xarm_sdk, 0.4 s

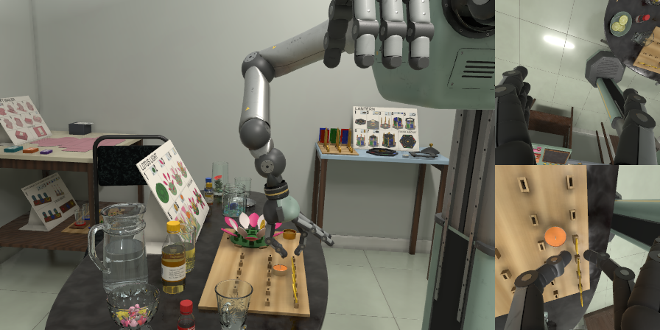R 281 -165 82, -26 5 -97, -94 20 26, 16, tips 0 -18 145, 23 101 131, 0 16 147, -23 102 129. L 376 415 550, 0 0 -100, 0 -100 0, 126, tips 0 76 145, 23 -74 147, 0 -74 147, -23 -74 147. Base. Camera 537 823 530, -14 -97 -22, -99 13 3
right.set_servo_cartesian([281.3, -164.8, 82.2, 164.8, -0.1, -102.1])
right.set_gripper_position(110)
right.move_thumb(0.0, -17.8, 144.9)
right.move_index(23.0, 100.7, 130.9)
right.move_middle(0.0, 16.2, 146.9)
right.move_ring(-23.0, 102.2, 129.2)
left.set_servo_cartesian([376.1, 414.7, 549.8, 179.9, 0.1, 0.0])
left.set_gripper_position(850)
left.move_thumb(0.0, 75.7, 144.9)
left.move_index(23.0, -74.1, 146.5)
left.move_middle(0.0, -74.1, 146.5)
left.move_ring(-23.0, -74.1, 146.5)
base.move(0.0, 0.0, 0.0)

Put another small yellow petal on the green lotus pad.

right.set_servo_cartesian([276.0, -164.7, 59.7, 164.9, -0.1, -102.2])
right.set_gripper_position(112)
right.move_thumb(0.0, -17.9, 144.9)
right.move_index(23.0, 103.2, 128.5)
right.move_middle(0.0, 16.3, 146.9)
right.move_ring(-23.0, 101.8, 129.6)
left.set_servo_cartesian([376.0, 414.6, 549.8, 179.9, 0.0, 0.0])
base.move(0.0, 0.1, 0.0)
